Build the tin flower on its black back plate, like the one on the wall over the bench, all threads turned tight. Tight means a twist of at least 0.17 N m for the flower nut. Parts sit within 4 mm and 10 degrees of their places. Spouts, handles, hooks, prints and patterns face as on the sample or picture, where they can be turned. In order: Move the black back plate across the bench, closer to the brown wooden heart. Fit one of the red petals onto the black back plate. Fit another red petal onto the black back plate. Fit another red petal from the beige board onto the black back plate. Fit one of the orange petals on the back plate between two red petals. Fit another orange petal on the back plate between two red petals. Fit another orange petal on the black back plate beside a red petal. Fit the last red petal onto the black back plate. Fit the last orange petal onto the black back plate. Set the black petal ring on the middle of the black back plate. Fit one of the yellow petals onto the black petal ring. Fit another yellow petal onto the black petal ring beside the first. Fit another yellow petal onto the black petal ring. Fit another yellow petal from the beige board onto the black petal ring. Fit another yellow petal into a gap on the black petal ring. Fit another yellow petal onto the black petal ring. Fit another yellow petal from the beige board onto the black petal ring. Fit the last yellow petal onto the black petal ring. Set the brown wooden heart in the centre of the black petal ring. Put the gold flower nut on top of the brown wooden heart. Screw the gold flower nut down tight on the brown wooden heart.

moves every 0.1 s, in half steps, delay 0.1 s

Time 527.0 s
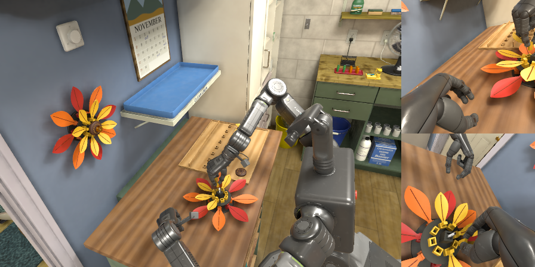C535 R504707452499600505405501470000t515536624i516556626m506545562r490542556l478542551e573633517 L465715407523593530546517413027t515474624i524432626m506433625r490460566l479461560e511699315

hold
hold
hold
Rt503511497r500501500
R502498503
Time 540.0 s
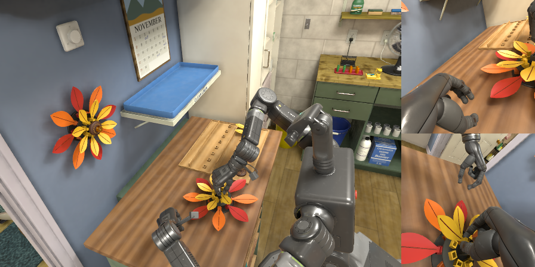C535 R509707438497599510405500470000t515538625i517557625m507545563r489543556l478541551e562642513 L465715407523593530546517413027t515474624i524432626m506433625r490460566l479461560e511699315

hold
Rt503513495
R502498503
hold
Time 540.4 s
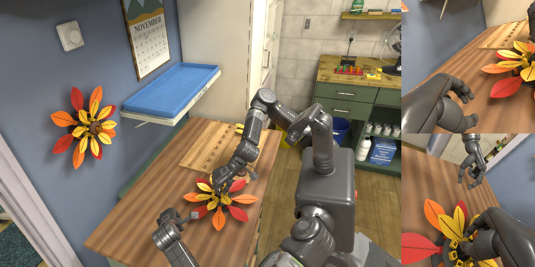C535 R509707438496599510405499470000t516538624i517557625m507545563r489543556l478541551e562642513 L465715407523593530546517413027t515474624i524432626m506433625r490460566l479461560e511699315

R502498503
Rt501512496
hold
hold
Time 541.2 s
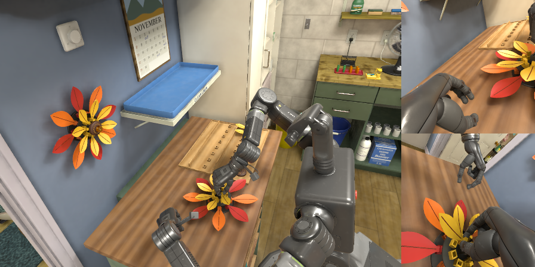C535 R509708438494599509405497470000t516538624i517558625m507545563r489543556l478541551e563642514 L465715407523593530546517413027t515474624i524432626m506433625r490460566l479461560e511699315

R506508501499498508500e500502500
R504508499
R503508500
R503510500
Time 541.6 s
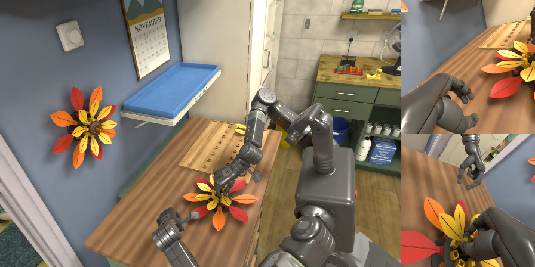C535 R509710438489599509405492469000t516538624i517558625m507545563r489543556l478541551e563643515 L465715407523593530546517413027t515474624i524432626m506433625r490460566l479461560e511699315

R503508500
R503506500
R504506502
R504506502
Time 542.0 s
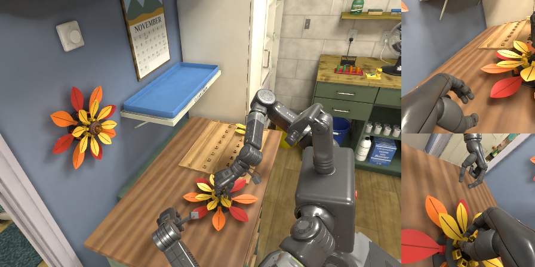C535 R509712438489599509405493469000t516538624i517558625m507545563r489543556l478541551e562644515 L465715407523593530546517413027t515474624i524432626m506433625r490460566l479461560e511699315

R501508502
R501508502500498500500
R503508500
R503504500
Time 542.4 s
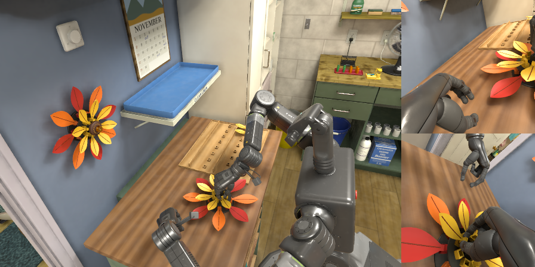C535 R509714438489599509405493468000t516538624i517558625m507545563r489543556l478541551e562646515 L465715407523593530546517413027t515474624i524432626m506433625r490460566l479461560e511699315

R503502500
hold
hold
hold
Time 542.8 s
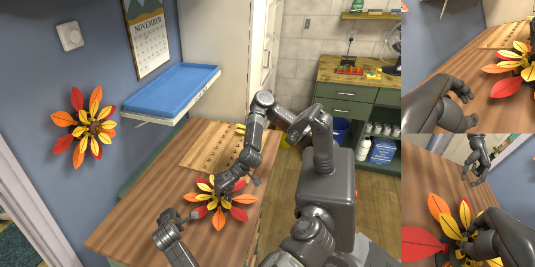C535 R509715438489599509405493468000t516538624i517558625m507545563r489543556l478541551e561646515 L465715407523593530546517413027t515474624i524432626m506433625r490460566l479461560e511699315

Rt501506498i501494498
Rt501500500i500499500
Rt500499500i500501500
Rt500499500i500502500
Rt500498500i500502500
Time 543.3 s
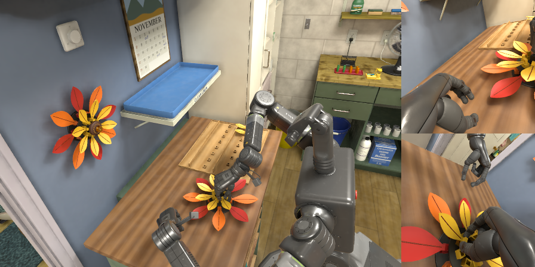C535 R509715438489599509405493468001t516536625i516559626m507545563r489543556l478541551e561646515 L465715407523593530546517413027t515474624i524432626m506433625r490460566l479461560e511699315

Rt500498500i500503500
Rt500497500m500500501
Rt499497500i499501500m500500502r500498503l501498502
hold
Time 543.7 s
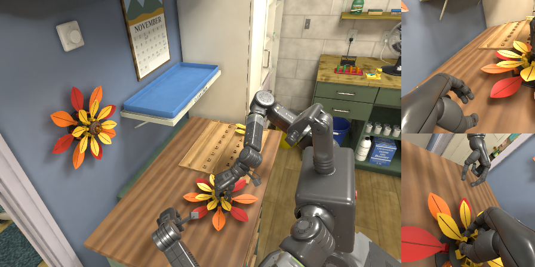C535 R509715438489599509405493468004t516534624i517562626m507545564r489543556l478541551e561646515 L465715407523593530546517413027t515474624i524432626m506433625r490460566l479461560e511699315

Rt500497500m500500502r500500502l500500502
Rr500500501l500500501
Rt500498500
R504488502m500499501l500500501
R504472502
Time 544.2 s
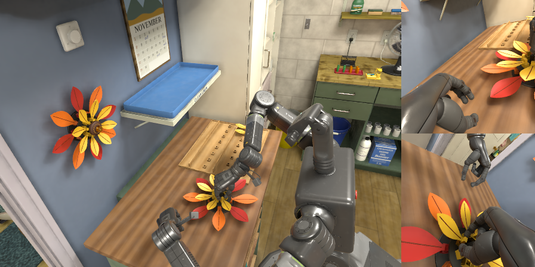C535 R509714438489599509405493468006t516532624i516562626m507545566r490541559l478540553e561646515 L465715407523593530546517413027t515474624i524432626m506433625r490460566l479461560e511699315

R509458516500498500500i500501500m500499503r500500502l501500502
R522454539499494498500m500498504r500499504l501500502e549478536
R536458568498488497500m500499504r500499505
R551470594498480497500m499499503r500499503l500500502
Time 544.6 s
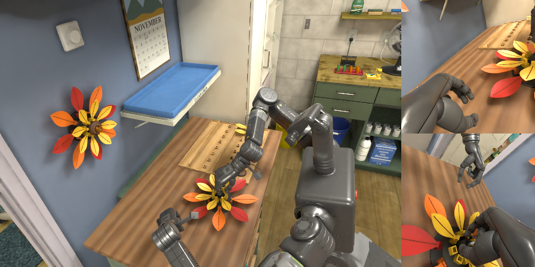C535 R511708442490599508406493467007t516531624i516563626m507543569r490541562l478540555e567643519 L465715407523592530546517413027t515474624i524432626m506433625r490460566l479461560e511699315

R559486608496474495500t499500500m499500502r500500502
R561498614495472494500m500500502r500500502l500500502e636550591
R561502614495472494500
R558504614495472494500m500501502l501500502
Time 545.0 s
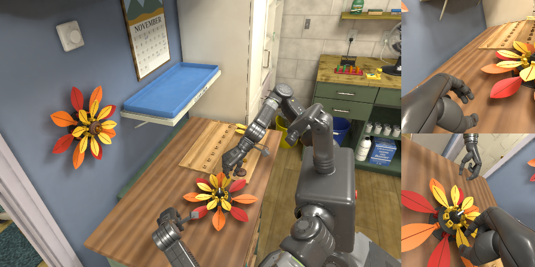C535 R522704463492600504413495452007t515531624i516563626m506543572r490540565l478540558e592649538 L465715407523593530546517413027t515474624i524432626m506433625r490460566l479461560e511699315

R555506614497472492500
R553508618498472494500
R552506619500472493500e591550511
R549506621500472493500e572534503
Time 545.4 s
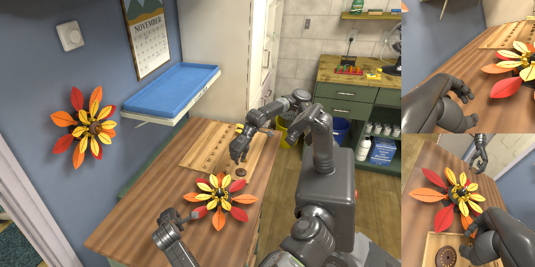C535 R534705487495600499424496436007t515531624i516563626m506543574r490540566l479540559e618663547 L465715407523593530546517413027t515474624i524432626m506433625r490460566l479461560e511699315

R543506620500470493500
R540508623498470491500
R535506624500472490500
R531506624501472492500
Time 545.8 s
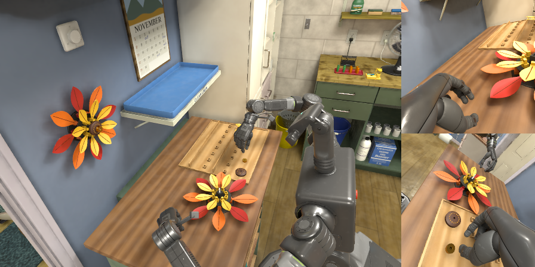C535 R543707512500600497438498422007t515531624i516563626m506544574r490540566l479540559e631670547 L465715407523593530546517413027t515474624i524432626m506433625r490460566l479461560e511699315

R527506625501470492500
R525508626501470492500e468490504
R525508624503472490500e455486504
R524508622504472492500e447488502
